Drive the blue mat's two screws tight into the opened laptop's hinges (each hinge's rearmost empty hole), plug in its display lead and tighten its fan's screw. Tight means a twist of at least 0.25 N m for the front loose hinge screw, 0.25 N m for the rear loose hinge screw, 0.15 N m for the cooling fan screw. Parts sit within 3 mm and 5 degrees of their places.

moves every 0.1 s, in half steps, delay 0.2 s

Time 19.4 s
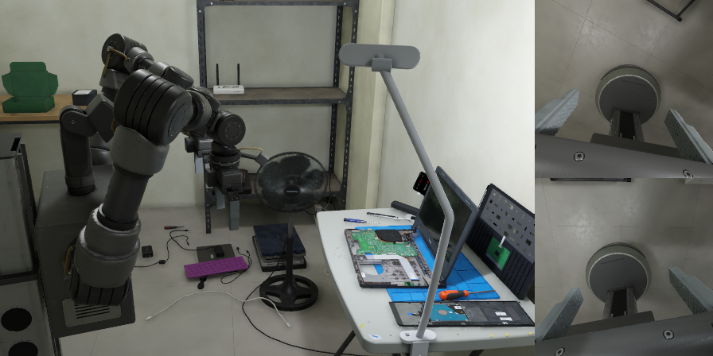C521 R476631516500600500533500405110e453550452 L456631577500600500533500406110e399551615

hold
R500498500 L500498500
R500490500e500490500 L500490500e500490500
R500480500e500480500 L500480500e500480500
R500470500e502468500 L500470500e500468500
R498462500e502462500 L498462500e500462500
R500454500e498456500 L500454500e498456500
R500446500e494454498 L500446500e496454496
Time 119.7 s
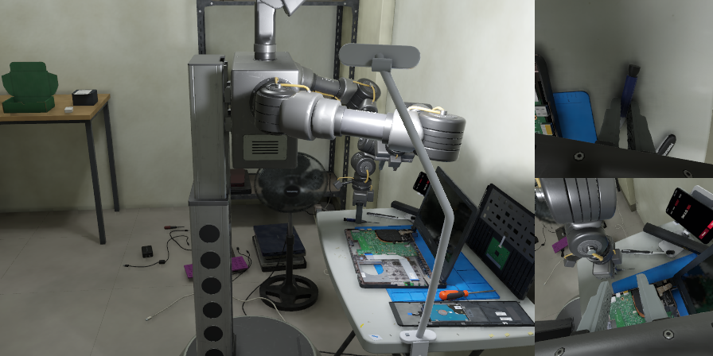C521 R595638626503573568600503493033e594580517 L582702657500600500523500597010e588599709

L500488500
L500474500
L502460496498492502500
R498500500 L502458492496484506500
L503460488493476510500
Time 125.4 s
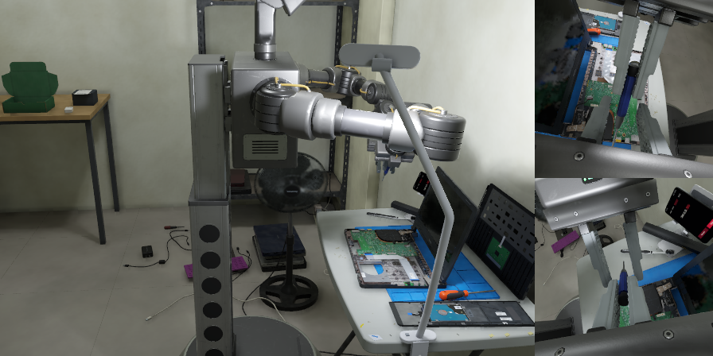C521 R595638626503573568600503492011e594580517 L595643628493568427400497507033e576590736

R512514497482506503500 L504474526
R516518499476508503500 L504472532502500502500
R520522499474508504500 L507484524508502505500
R520524501474508506500 L511502511515504509500
R522528501474508506500 L514524501523506513500
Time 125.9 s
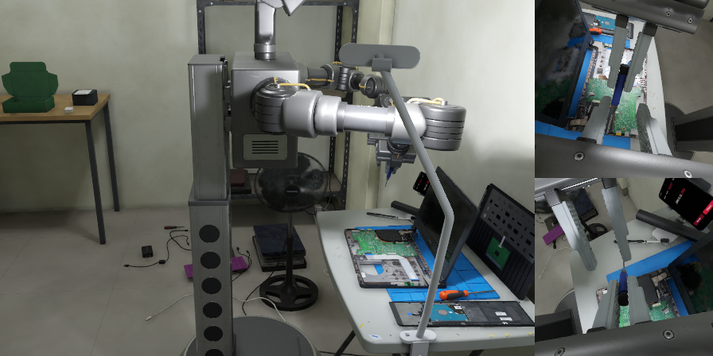C521 R598642625504583556599504487011e597575526 L596638634491570429400495508033e575586739

R522532505474510506500 L516538499529508514500
R525534509474510504500 L514552507535508512500
R523536511474508504500 L511560519537506508500
R523536511472508504500 L508566530536506502500e529482446
R523538509472510506500 L502566538536504498500
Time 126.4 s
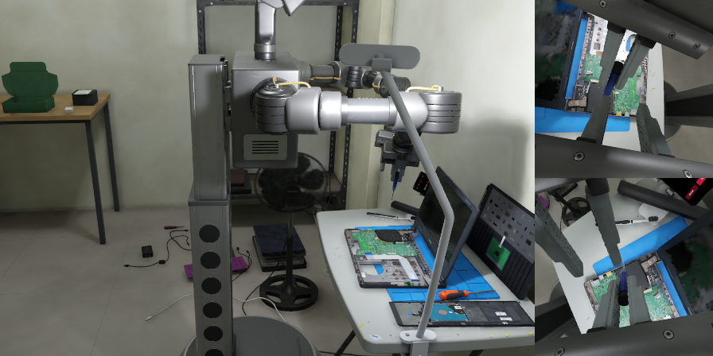C521 R604651627503593535597505478011e600571543 L600648636480584449402483511033e585581725

R527536508474510504500 L493568547536502492500
R526536506474508504500 L483570553533500490500
R526536502474508504500 L472572562527498486500
R524534503474510504500 L462568568521496485500
R520532501478508503500 L450560573517492483500
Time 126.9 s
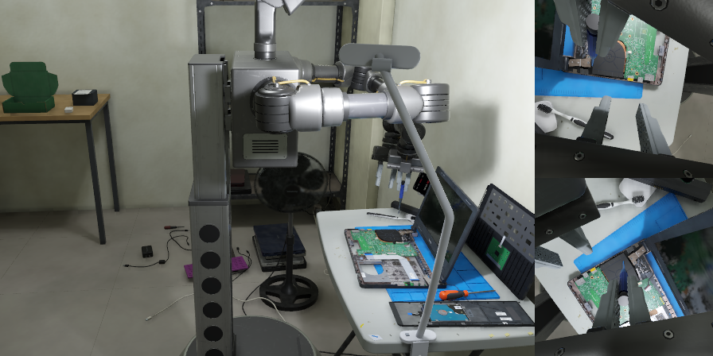C521 R611660628501599513595503470011e600572563 L597666648485596475401486507033e587582719

R516528503484506501500 L442548574515490485500
R508526500490504501500 L436530574519488487500e480506535
R504526498e495512520 L434514570525486490500
R502522498e498508506 L443500556524486493500e506478494
R500514498 L460494539518490497500e511474483
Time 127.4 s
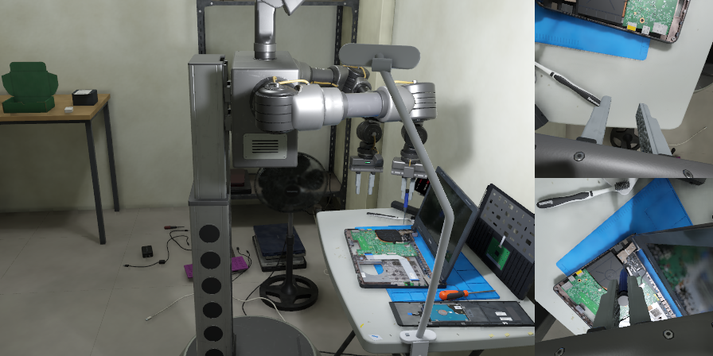C521 R614668629500600499594500465011e597575575 L583677666498600491400498497033e582586729

L479494521512496499500e513476483
R500502500 L491498509
hold
hold
hold
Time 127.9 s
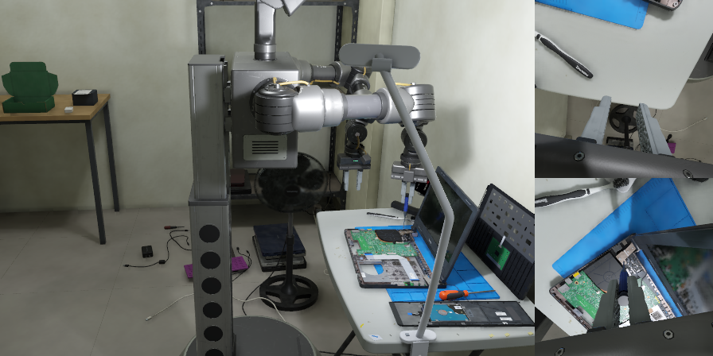C521 R614670629500600500594500465011e597576576 L577676672500600500400500492033e584582726

R492500504502456500500
R489500509502412500500
R490500507502386500500
R496500502500386500500e497466514
R498502500500386500500
R500502500500386500500
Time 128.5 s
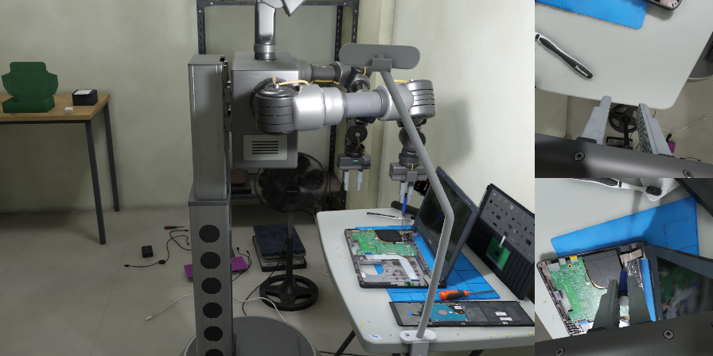C521 R613670630499600501597500522011e596572578 L577676672500600500400500493033e584582726

R498502500500386498500e500490502
R496500500500386496500e502498496
R492502500498388494500e500500500
R492502498498388492500e498490502
R494500500496386494500e498492504
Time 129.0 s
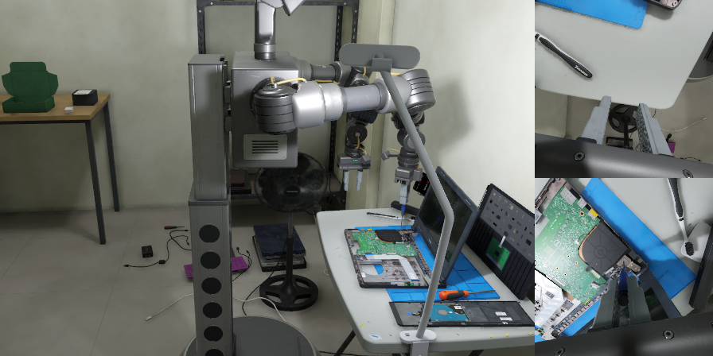C521 R612671630501600500534500594011e596569579 L577676672500600500400500493033e584583726

R500500500496386498500e498496504
R504502500496386504500e500506502
R508502498496388508500e502514498
R508500500498386508500e502514498
R504502500498384504500e498510504
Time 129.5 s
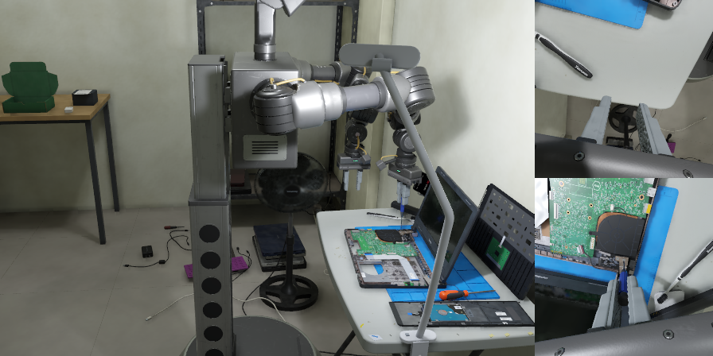C521 R612671630502600499440502580011e596568580 L577676672500600500400500492033e584582726

R500502500500386502500e500500502
R498502500500386500500e500504500
R500500500500386500500e500500500
R500502498500386500500e498500502
R500502500500384500500e500498500
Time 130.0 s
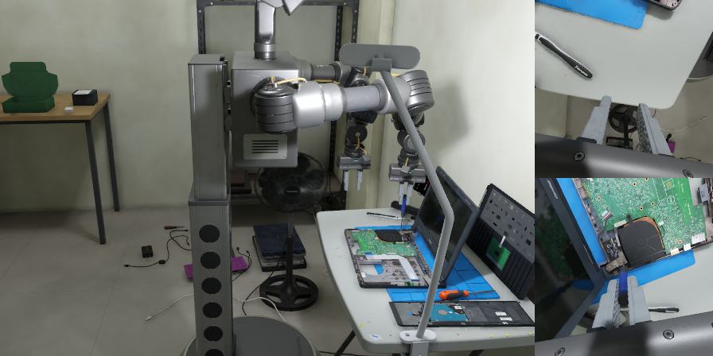C521 R613671630500600499400500494011e596570580 L577676672500600500400500493033e584583726

R500500500500386500500
R500502500500386500500
R500502500500394500500
R500506500500432500500 L500500500
R500510500500478500500
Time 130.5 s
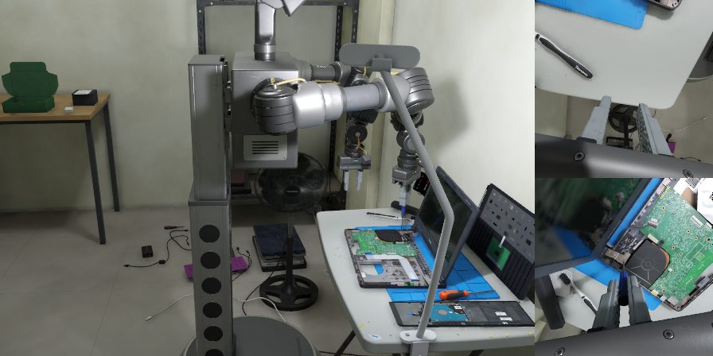C521 R613672630501600499451500413011e595566582 L577676672500600500400500493033e584583726

R500510500500542500500
R500508500500590500500e513544479
R500508500500616500500e513560475
R500508498502620500500e511552475
R500508498502622500500e507538486
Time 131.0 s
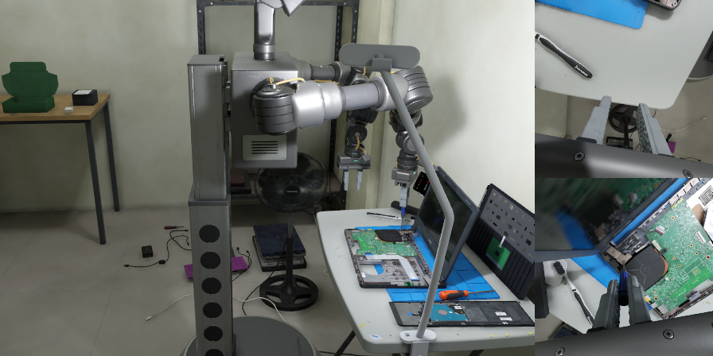C521 R613673630501600499436500423011e596572580 L577676672500600500400500493033e584583726

R500508498502622500500e505530490
R500508500500622500500
R500508500500622500500
R498508500502622498500e501522490
R498508498504622496500e503506490
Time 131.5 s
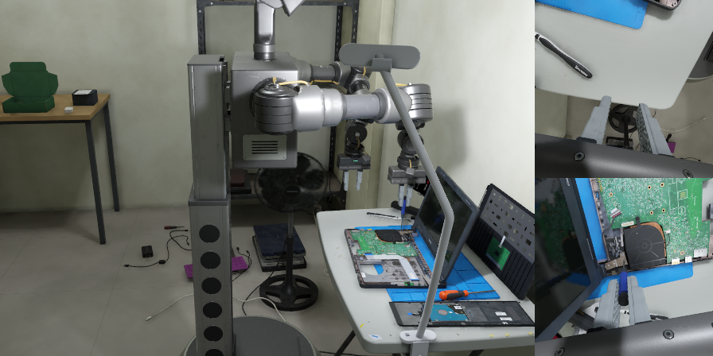C521 R613673630500600498401500516011e596579578 L577676672500600500400500493033e584583726

R494508498504622494500e504506492
R494508498504622494500e501518486
R496508500504622496500e499516490
R500508500506622502500e502502500
R504508500504622506500e498496502
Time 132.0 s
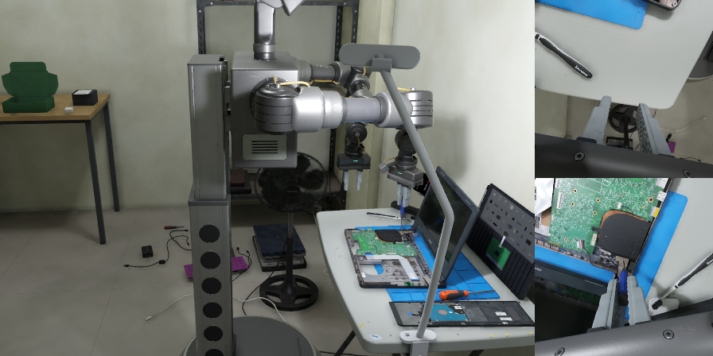C521 R612673630504600499464502593011e597581575 L577676672500600500400500493033e584582726

R506508500502622508500e498506504
R506508500502622508500e500508502
R504508500502622504500e500502496
R502508500502622500500e502506496
R500508500500622498500e500502498
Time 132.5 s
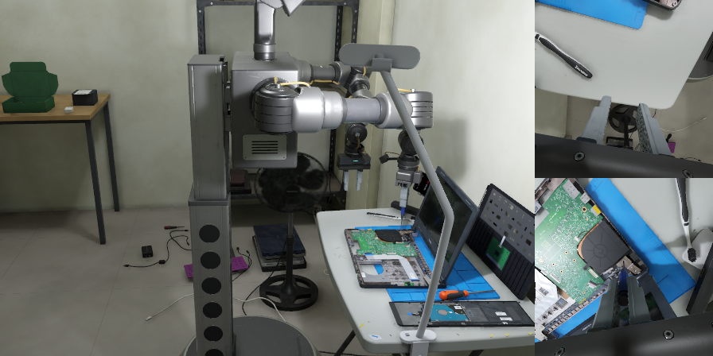C521 R613673630499600500562500578011e597580576 L577676672500600500400500493033e584583726

R500508500500622500500e500508496
R502508500500622500500e498508494
R502508500500624500500e498508496
R500508498500624500500e500506498
R500508498500622500500e500504498
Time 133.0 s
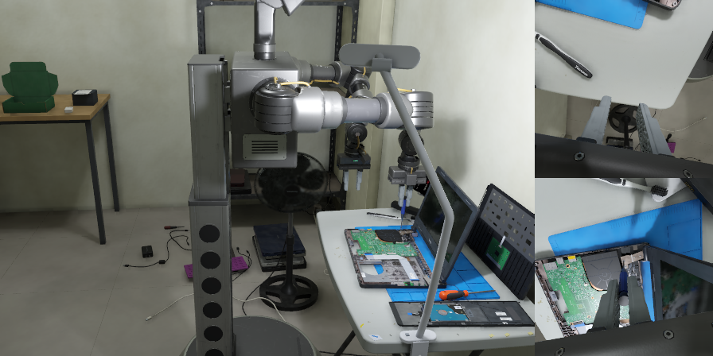C521 R613673630500600501599500486011e597581576 L577676672500600500400500493033e584583726

R500508498500620500500e500512498
R500508498500622500500e500524498
R500508498500614500500e498530492
R500508498500576500500
R502508498500534500500
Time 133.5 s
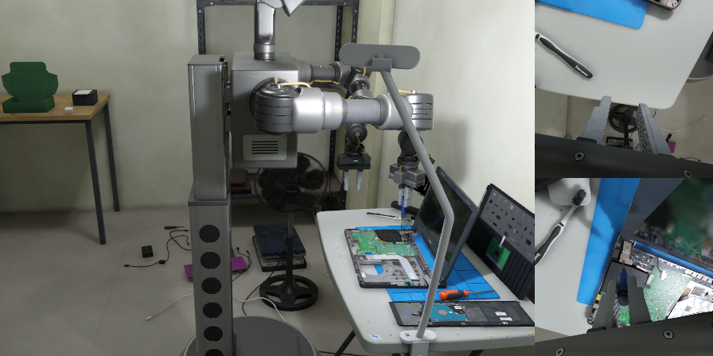C521 R613673630501600500538500408011e597583575 L577676672500600500400500492033e584583726

hold
hold
R500500498
R500494500500494500500
R502492500500456500500e502468504
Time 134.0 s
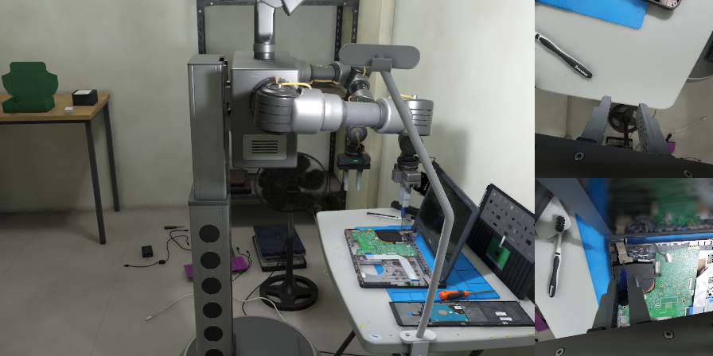C521 R613673630501600500516500401011e597584575 L577676672500600500400500492033e584583726

R500494500500412500500e503454510
R498498498500386500500
R498498500500382500500
R500500500500382500500
R500500500500382500500
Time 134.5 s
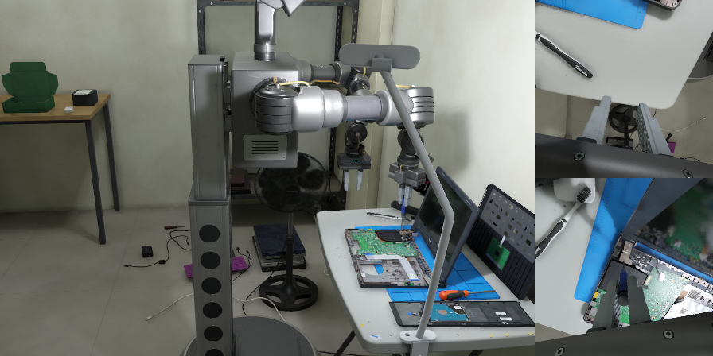C521 R613672630501600501577500436011e597577576 L577676672500600500400500493033e584583726

R500500500500380500500
R500498500500380500500
R500498500500382500500
R500500500500382500500e498490506
R500500500500382500500e500498502
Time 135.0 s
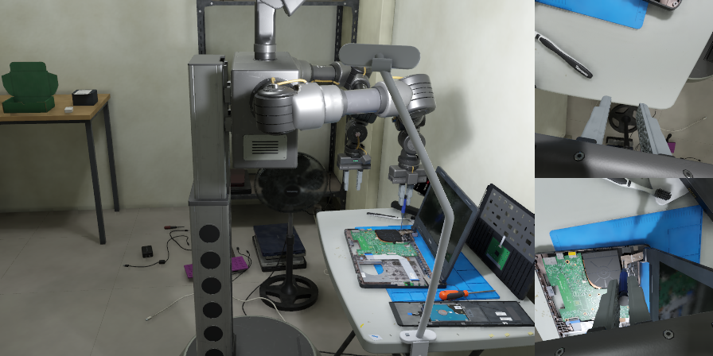C521 R613672630500600501594500534011e596570579 L577676672500600500400500493033e584583726

R498500500500382500500e500500502
R496500500498382496500e500498502
R492500500498382492500e500496500
R492500500498382492500e500494500
R496498498496380494500e500492500
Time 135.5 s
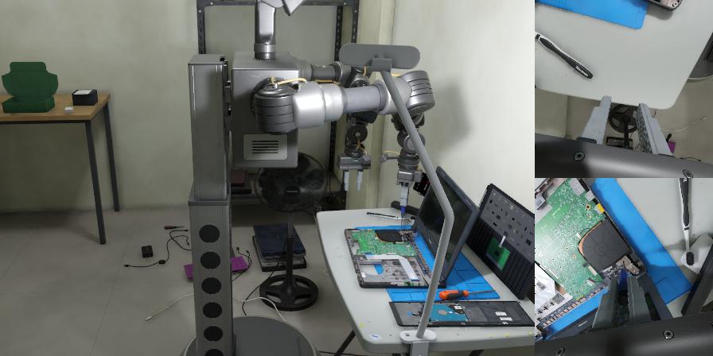C521 R612672630501600500519500598011e596570580 L577676672500600500400500493033e584583726

R500502498496380502500e498500504
R506502500496382506500e502510498
R508498502498382508500e500512500
R504498500498382506500e500504502
R502498498498382502500e500500502
